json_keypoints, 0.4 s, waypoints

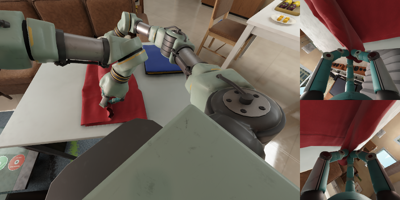R 736 -255 90, 46 59 -66, 26 62 74, 2, tips 0 -12 145, 5 5 143, -6 5 144. L 385 -94 124, 28 41 -87, -47 -73 -50, 4, tips 0 11 144, 8 -5 144, -9 -5 144. Base. Head -41 56. Camera 80 -50 524, 42 -37 -83, -66 -75 0
{"right": {"points": [680.3, -325.7, 168.8, 733.0, -261.3, 81.7, 738.7, -247.8, 97.8], "thumb": [0.0, -12.3, 144.8], "index": [4.8, 4.9, 143.0], "middle": [-5.9, 4.8, 143.8]}, "left": {"points": [351.7, -143.2, 227.7, 379.7, -102.5, 117.7, 391.2, -84.7, 129.9], "thumb": [0.0, 10.9, 144.4], "index": [8.2, -5.0, 143.8], "middle": [-8.7, -5.1, 143.9]}, "base": [0.0, 0.0, 0.000], "head": [-0.722, 0.978]}

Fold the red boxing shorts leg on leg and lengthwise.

{"right": {"points": [672.2, -341.7, 152.3, 720.8, -279.1, 61.6, 725.9, -265.8, 75.7], "thumb": [0.0, -0.4, 138.6], "index": [-5.5, -3.1, 135.8], "middle": [6.4, -3.8, 135.2]}, "left": {"points": [336.2, -164.6, 196.8, 358.7, -131.5, 83.2, 368.4, -116.0, 91.4], "thumb": [0.0, 0.4, 139.1], "index": [-4.3, 3.1, 135.7], "middle": [4.4, 2.0, 135.4]}, "base": [0.1, 0.5, 0.000], "head": [-0.716, 0.979]}
